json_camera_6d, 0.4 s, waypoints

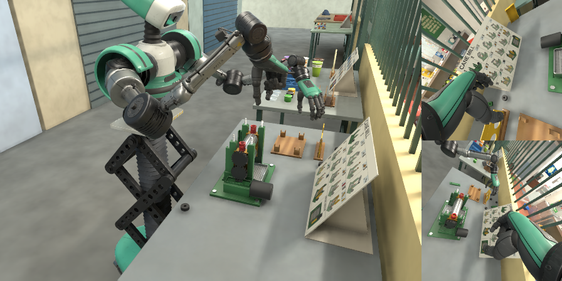R 146 -118 879, 0 90 44, 65 -33 68, 21, tips 15 22 125, 15 71 125, 7 44 74, -10 40 66, -21 39 60. L 394 -111 1303, 7 91 42, -36 -36 86, 73, tips 15 -4 124, 21 -90 126, 4 -94 125, -12 -95 122, -28 -95 107. Base. Camera 706, -1 -90 -44
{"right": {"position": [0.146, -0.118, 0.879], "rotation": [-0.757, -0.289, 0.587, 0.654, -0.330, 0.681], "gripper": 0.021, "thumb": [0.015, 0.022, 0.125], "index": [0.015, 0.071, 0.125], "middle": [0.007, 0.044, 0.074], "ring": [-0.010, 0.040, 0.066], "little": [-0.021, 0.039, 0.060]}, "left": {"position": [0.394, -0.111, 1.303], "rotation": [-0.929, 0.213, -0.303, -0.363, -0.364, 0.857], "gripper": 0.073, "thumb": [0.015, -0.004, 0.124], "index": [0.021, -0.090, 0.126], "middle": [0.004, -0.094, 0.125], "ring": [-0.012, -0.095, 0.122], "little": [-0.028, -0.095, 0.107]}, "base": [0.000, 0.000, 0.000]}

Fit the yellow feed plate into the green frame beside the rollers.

{"right": {"position": [0.146, -0.118, 0.879], "rotation": [-0.757, -0.284, 0.589, 0.654, -0.336, 0.678], "gripper": 0.021, "thumb": [0.015, 0.021, 0.125], "index": [0.015, 0.071, 0.125], "middle": [0.007, 0.044, 0.075], "ring": [-0.010, 0.040, 0.066], "little": [-0.021, 0.039, 0.059]}, "left": {"position": [0.464, -0.106, 1.366], "rotation": [-0.697, 0.189, -0.692, -0.715, -0.245, 0.654], "gripper": 0.036, "thumb": [0.015, -0.023, 0.124], "index": [0.021, -0.070, 0.126], "middle": [0.004, -0.073, 0.125], "ring": [-0.012, -0.076, 0.122], "little": [-0.027, -0.076, 0.109]}, "base": [0.000, 0.000, 0.000]}
